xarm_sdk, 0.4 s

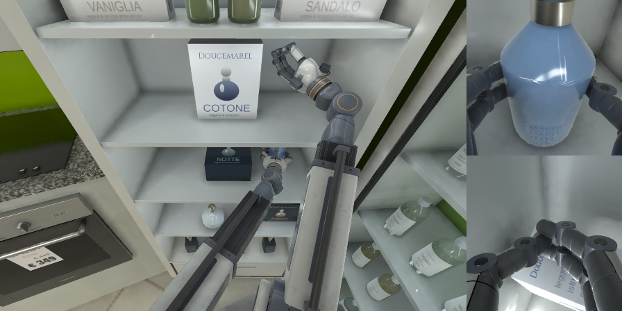R 562 -378 487, 92 23 31, 35 -14 -93, 0, tips 0 -2 141, 12 1 145, -12 1 145. L 583 -454 66, 78 -58 -26, -60 -80 0, 68, tips 0 45 146, 12 -40 147, -12 -41 147. Camera 39 -32 648, 69 -27 -67, -37 -93 0
right.set_servo_cartesian([562.3, -377.8, 487.4, -71.5, -11.9, -80.1])
right.set_gripper_position(0)
right.move_thumb(0.0, -1.6, 140.5)
right.move_index(11.5, 0.8, 145.0)
right.move_middle(-11.5, 0.9, 145.0)
left.set_servo_cartesian([583.0, -454.0, 66.4, -179.9, -75.2, -36.6])
left.set_gripper_position(460)
left.move_thumb(0.0, 44.8, 145.6)
left.move_index(11.5, -40.3, 146.7)
left.move_middle(-11.5, -40.8, 146.7)

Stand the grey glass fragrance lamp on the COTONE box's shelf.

right.set_servo_cartesian([562.2, -378.0, 487.4, -71.5, -12.0, -80.1])
right.move_thumb(0.0, -8.6, 143.5)
right.move_index(11.5, 4.8, 147.0)
right.move_middle(-11.5, 4.9, 147.0)
left.set_servo_cartesian([582.7, -454.4, 66.5, -179.9, -75.2, -36.6])
left.set_gripper_position(338)
left.move_thumb(0.0, 17.0, 139.7)
left.move_index(11.5, -18.5, 142.8)
left.move_middle(-11.5, -19.0, 142.7)
